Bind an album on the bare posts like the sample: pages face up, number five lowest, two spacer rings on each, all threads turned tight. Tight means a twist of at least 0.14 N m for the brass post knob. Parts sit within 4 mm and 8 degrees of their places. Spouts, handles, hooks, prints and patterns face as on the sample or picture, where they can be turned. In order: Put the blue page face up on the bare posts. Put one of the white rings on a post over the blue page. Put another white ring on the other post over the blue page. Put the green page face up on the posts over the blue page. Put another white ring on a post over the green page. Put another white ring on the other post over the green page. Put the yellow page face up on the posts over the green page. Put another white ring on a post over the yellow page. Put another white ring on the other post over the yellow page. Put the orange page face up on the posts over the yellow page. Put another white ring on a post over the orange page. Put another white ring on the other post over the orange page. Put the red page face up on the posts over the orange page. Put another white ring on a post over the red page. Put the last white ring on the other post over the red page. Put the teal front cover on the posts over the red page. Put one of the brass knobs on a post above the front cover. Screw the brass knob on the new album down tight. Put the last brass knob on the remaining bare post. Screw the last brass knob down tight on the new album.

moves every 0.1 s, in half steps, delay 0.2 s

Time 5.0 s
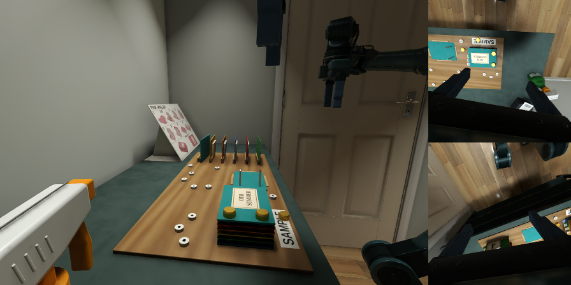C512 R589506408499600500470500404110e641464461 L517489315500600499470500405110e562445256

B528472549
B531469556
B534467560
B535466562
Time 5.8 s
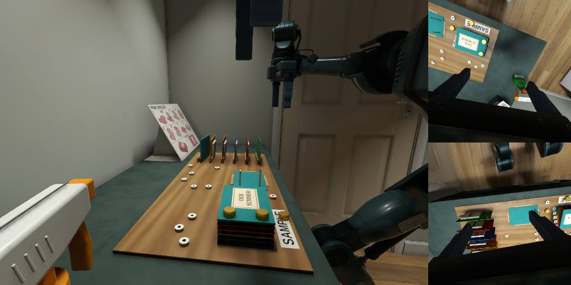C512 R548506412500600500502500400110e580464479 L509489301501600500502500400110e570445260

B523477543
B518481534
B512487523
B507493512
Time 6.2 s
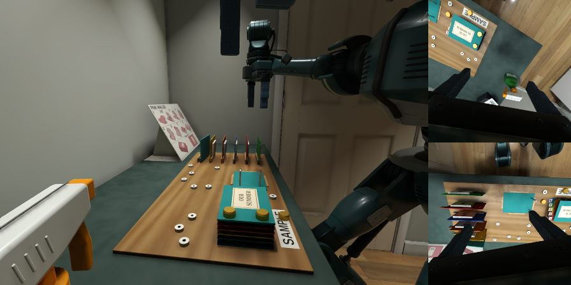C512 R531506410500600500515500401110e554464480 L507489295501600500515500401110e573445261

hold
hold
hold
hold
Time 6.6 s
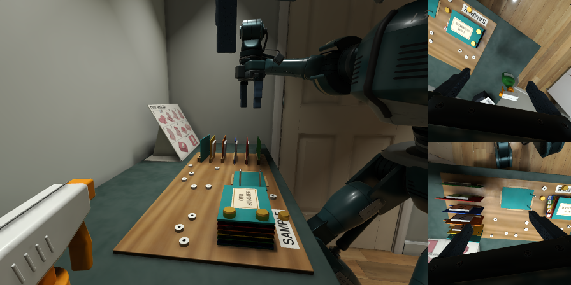C512 R528506409500600500517500402110e550464480 L507489294501600500517500401110e573445262

hold
R500502504500504500460 L502502508500506500460
R500506508500512500460 L503506518500512500460
R498510516500522500460 L507514534500522500462
R495514522500530500460 L511518548500532500500
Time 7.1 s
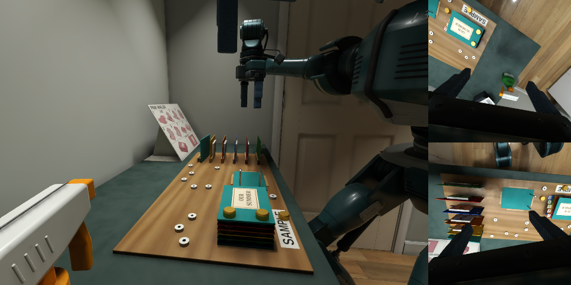C512 R528506409499600500515500401102e550464481 L507490295501600500514500401100e573445262

R495516526500534500460 L512520556500538500500
R497518528500536500460 L512522558500538500500
R497518528500538500460 L512522558500538500500
R495518528500538500465 L512522558500540500500e484500518
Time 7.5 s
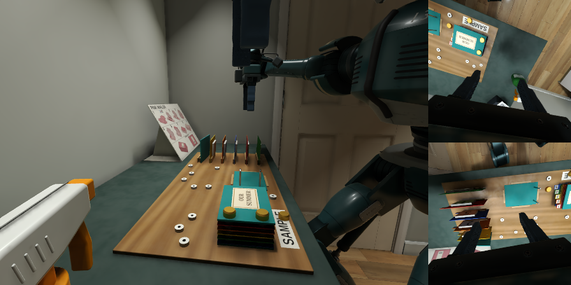C512 R527509414499600500493500400066e554467485 L509494305501600499491499400067e570446264

R495516528500538500500 L512522558500540500500
R495516528500538500500 L512522558500538500500
R495518528500538500500 L512522558500538500500
R495518526500536500500 L512520558502540500500
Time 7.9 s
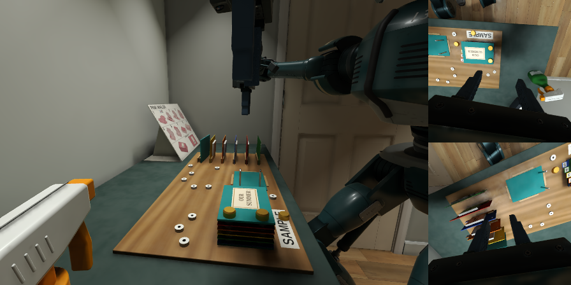C512 R527513420499600500465499406030e559469488 L512498317501600499463499407067e566447268

R497516526500536500500 L512522558502540500500
R495516528500538500500 L512522558500538500500
R495518528500538500500 L512522558500538500500e479502531
R495518528500538500500 L512522558500538500500
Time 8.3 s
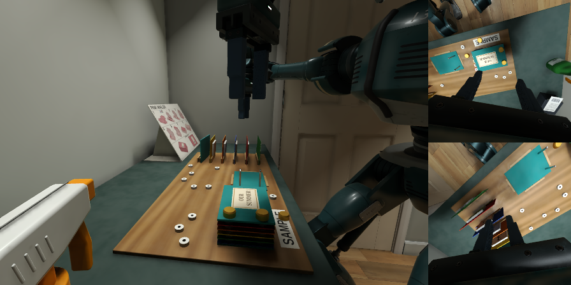C512 R526517426500600500441499419027e563471492 L514503330500600500437500422067e562449273

R495516528500536500500 L512522558500540500500
R495518528500536500500 L512522558500540500500
R497518528500538500500 L512522558500538500500
R497518528500538500500 L512522558500538500500
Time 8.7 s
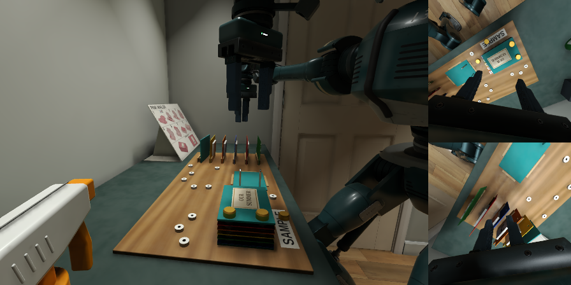C512 R525520432500600499421499439027e568472494 L517508342500600499418500443067e557451281

R495516528500538500500 L512522558502540500500
R495516526500538500500 L512522558502540500500e483508542
R495516526500538500500 L512520558500538500500
R495518528500536500500 L512520558500538500500
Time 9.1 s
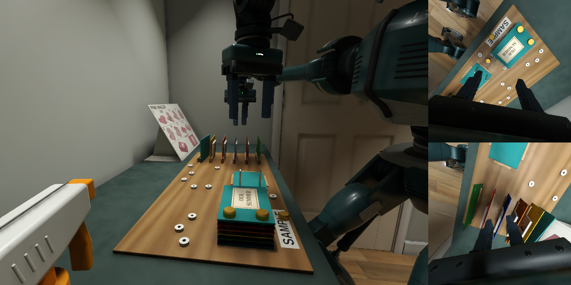C512 R524524438500600499407499463027e572474496 L520512355500600500405500469067e553454289

R495518530500536500500 L512522558500540500500
R497518528500536500500 L512524558500540500500
R495516526500536502500 L512522558500538500500
R495514524500534500500 L513520552502534500500
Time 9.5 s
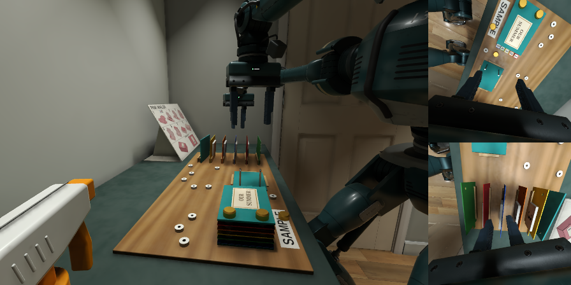C512 R523528444500600499401500490027e576475498 L522517367500600499400500498067e549457299

R497512518500526500500 L509514538502526500500
R500508510500516500500 L505508524500516500500
R500502504 L502504512
L500502504500502502500
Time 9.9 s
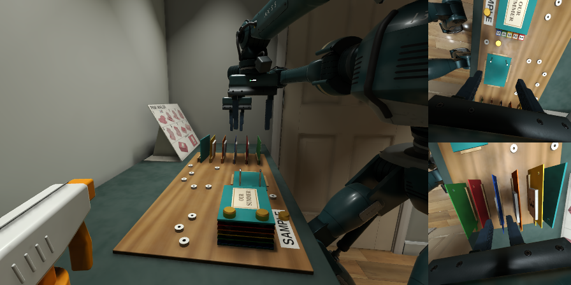C512 R522531449499600499401499512027e579475499 L525521377501600500402501521067e548460306

L500500500
R500500500
hold
hold
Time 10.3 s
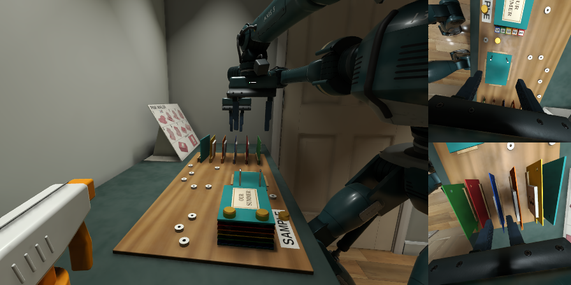C512 R522531449499600499401499513027e579475499 L525521378500600499403500523067e548460307

R500508500 L502498502502502502500
R500520500 L502496504504504508500e502490494
R500538500 L504494508508508516500
R500554500 L508492510509512524500
R500562498 L508490512511512528500
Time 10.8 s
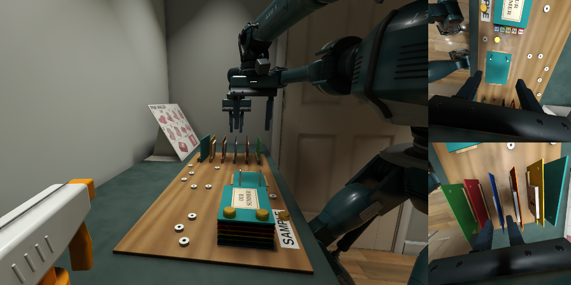C512 R522534449499600499401499513027e579476499 L525520379496600501403496524067e548458305

R500562500 L508488514511514530500
R500550500 L510488514511514530500e509478482
R500534500502502500473 L512488516513514530500e508480484
R500516500 L510486516513514532500e508480484
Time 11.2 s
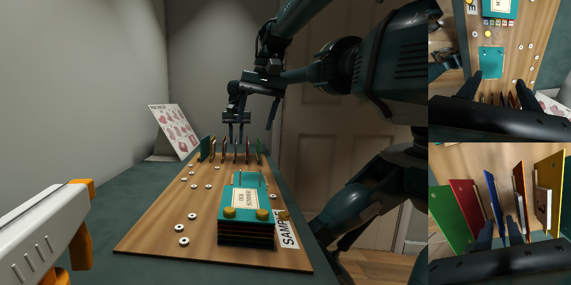C512 R522547449499600499401499513027e577478498 L527518381476596511409474533067e550454301

R500506500500500500500 L510486514511514530500
L512486514511514528500
L510488512511512526500
L508490510507510520500
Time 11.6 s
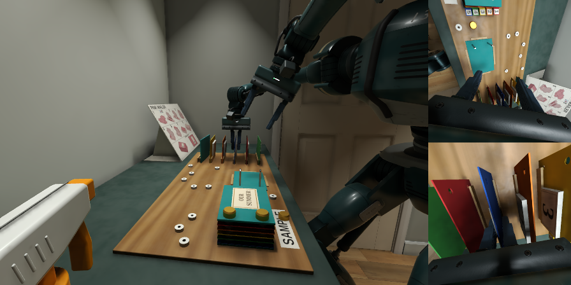C512 R522550449499600500401499514008e576478498 L529515385456587523422451538067e551451299

R500498500 L506492506506506512500
R500484500
R500468498 L500500500
R500446490498502494500
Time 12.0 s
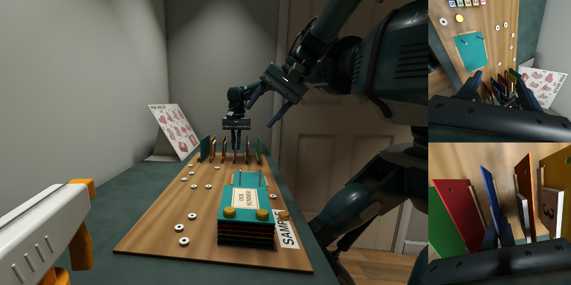C512 R522550449499600500401499514008e577478498 L531513387447579530431439539067e551450297

R501430480494506486500e480484493 Le500500500
R501422468493510476500
R501420458491514468500
R503424450489514464500
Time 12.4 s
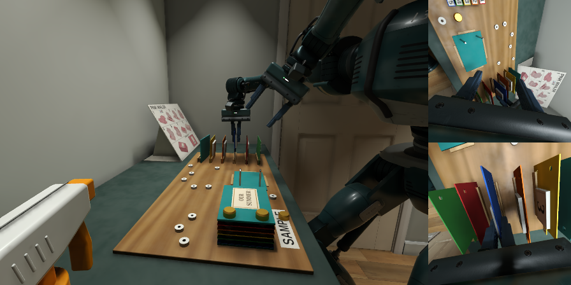C512 R522537446506600497402506517008e573475497 L531513387447579530431439539067e551451297

R504430446487514466500
R508442440487514466500
R510458434489514466500
R514478424489514466500e449494463
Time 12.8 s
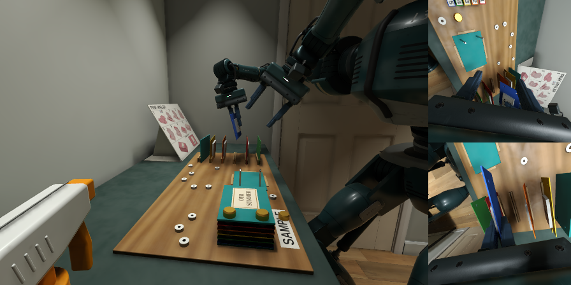C512 R523521435530595487409532525008e562472491 L531513387447579530431439539067e551450298

R518494416489514466500e455500465
R520504413487514466500e455510463
R519512410487516466500e459516461
R519512410489516466500
